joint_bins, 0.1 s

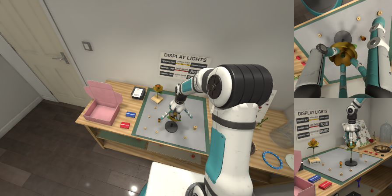R joints -14 31 110 0 39 -2, 546 123 202, 0 0 -100, 96 28 0, 42, tips 0 -29 146, 103 -33 138, 17 24 147, -17 24 146, -107 -35 135. Torso joints 793. Base. Camera 19 206 937, 64 16 -75, 24 -97 0

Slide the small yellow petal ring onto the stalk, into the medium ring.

128 128 128 128 128 128 68 128 126 128 128 128 129 128 130 128 127 129 127 128 128 128 128 128 128 128
